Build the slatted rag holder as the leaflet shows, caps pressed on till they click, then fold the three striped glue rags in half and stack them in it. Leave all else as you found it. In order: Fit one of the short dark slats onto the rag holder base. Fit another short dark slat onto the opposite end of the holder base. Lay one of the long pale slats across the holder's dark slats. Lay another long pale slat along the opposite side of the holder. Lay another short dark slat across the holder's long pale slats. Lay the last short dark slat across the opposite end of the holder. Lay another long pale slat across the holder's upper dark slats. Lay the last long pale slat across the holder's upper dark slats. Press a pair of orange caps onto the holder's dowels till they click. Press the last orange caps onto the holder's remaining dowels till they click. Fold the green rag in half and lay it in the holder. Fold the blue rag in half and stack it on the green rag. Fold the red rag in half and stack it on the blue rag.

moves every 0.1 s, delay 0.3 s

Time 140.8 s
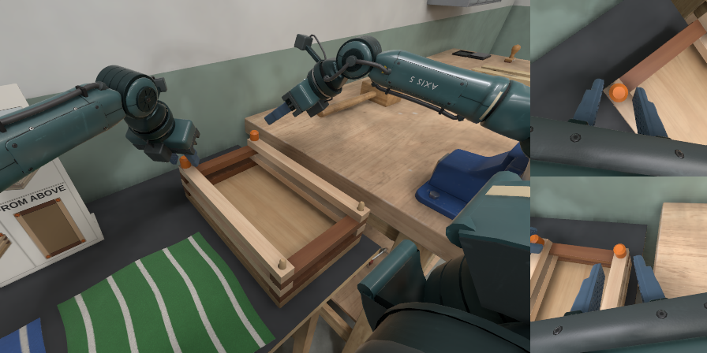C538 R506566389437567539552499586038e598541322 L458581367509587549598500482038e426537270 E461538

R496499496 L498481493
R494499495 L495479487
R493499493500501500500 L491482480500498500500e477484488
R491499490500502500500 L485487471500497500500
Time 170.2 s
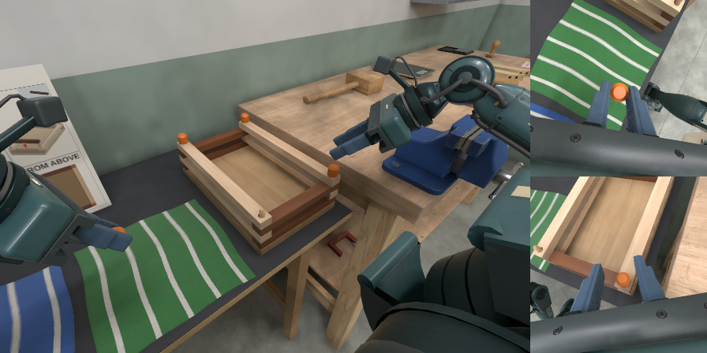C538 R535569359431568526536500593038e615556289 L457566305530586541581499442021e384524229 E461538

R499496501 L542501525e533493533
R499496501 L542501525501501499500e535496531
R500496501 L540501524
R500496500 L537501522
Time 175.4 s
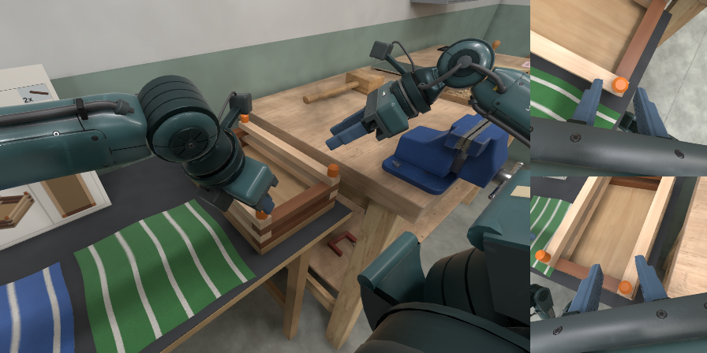C538 R532564359432569526536500593041e614554293 L496573327531586541580500440040e416524263 E461538

R467501475496498488500 L452500487495514505500
R468500475496498488500 L452499487496514505500
R469500475496499488500 L451499488496514505500
R468500474496499488500 L450500488496514505500
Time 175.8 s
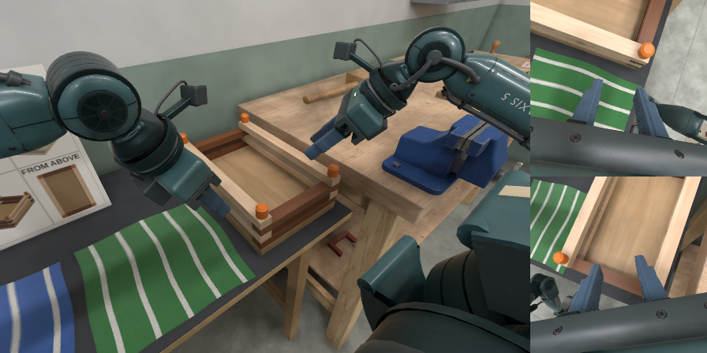C538 R520564350443579521535500594041e611548303 L479570322532589531569500428040e405525256 E461538

R467501473495499488500 L451500488497514506500e484501482
R466503472496499488500e454476539 L451501488497515506500e486500483
R466504472496499489500 L452503488497515506500e488502485
R464507470496499490500 L455506488498514507500e489504486
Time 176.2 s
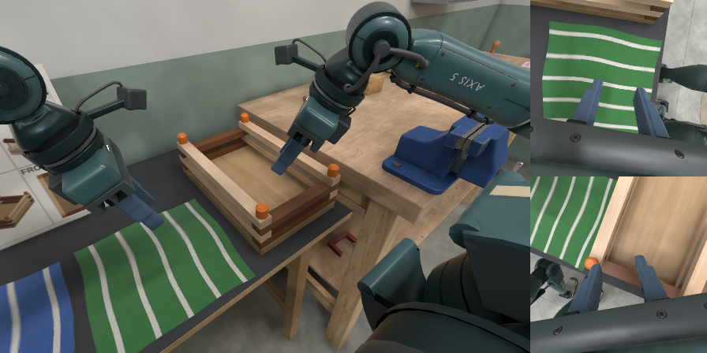C538 R506564340458589515533499594041e598540321 L457570317531593519552500415040e395528247 E461538

R463511469497499492500 L459508488498514507500e491504488
R464514469498499493500 L464510490498514506500e493503490
R465515470498499494500 L467511491499513506500e494502491
R465516470498499495500 L469512491499512506500
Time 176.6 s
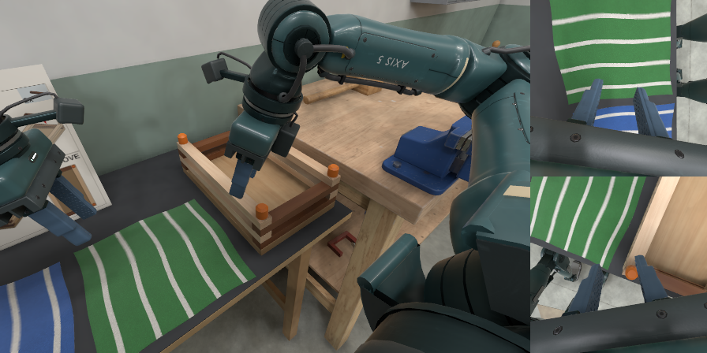C538 R490566327474596509531500595041e576529337 L436571312525596509532501405040e389529240 E461538

R464517469498499495500 L470512491499512506500
R465517470498499495500 L470513492499513506500
R465517470498499495500 L470513492500513506500
R465517470498499495500 L471512492501512505500
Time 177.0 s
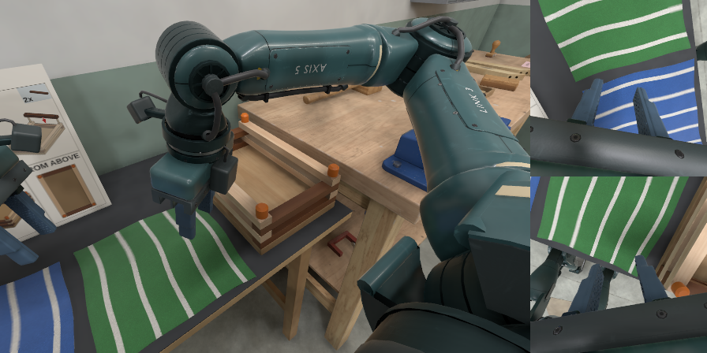C538 R474572314484598506530499595041e549524344 L420576307517598503512501401040e386531235 E461538

R465517470498500495500 L471512492501512505500
R469514473499500496500 L473511493500511505500e495501489
R473513476499499497500 L477510494500510505500e496498490
R478510481499499498500 L482507495501508504500e496502491
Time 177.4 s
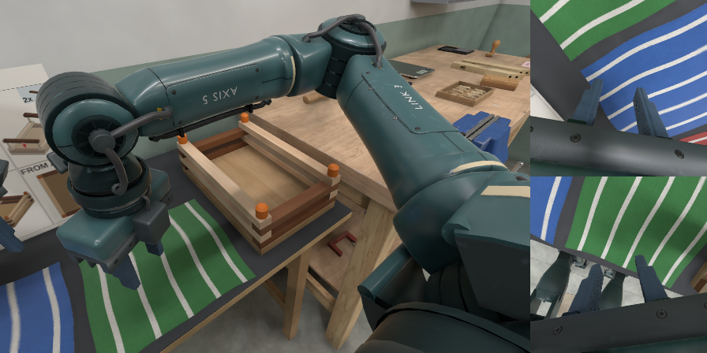C538 R458580300492600503529499596041e523524342 L407582304509600500492501400040e383533231 E461538

R483508486499500498500 L486506497501506503500e497503493
R489506490499500498500 L490504498501504502500
R493503494 L494502499
L498501499500501501500
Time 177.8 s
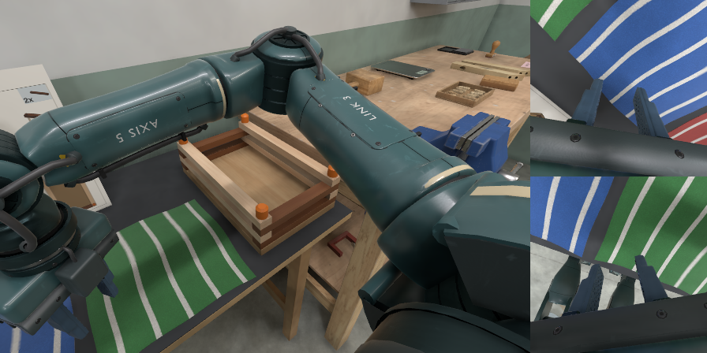C538 R446586290498600502528499596041e505526335 L397586301502600500476501403040e381534227 E461538

hold
hold
R500500500
L500499500
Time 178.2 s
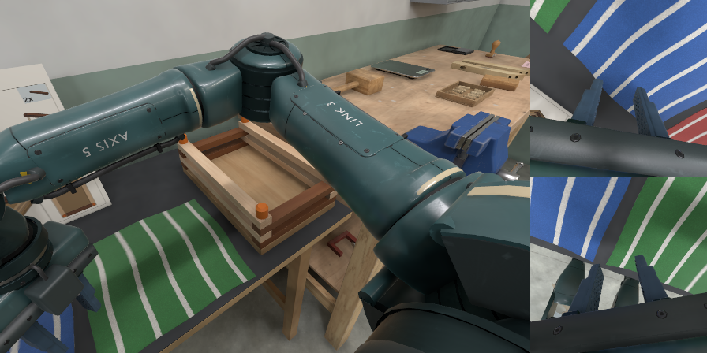C538 R442588287500600501528499596041e500527333 L393587300500600501472501404040e380535226 E461538

R500496500e500493500 L500495501e500496501
R500489500e500486500 L500489501e500489501
R500482500e500481500 L500482500e500481500
R500477500e501477500 L500477499e500477500
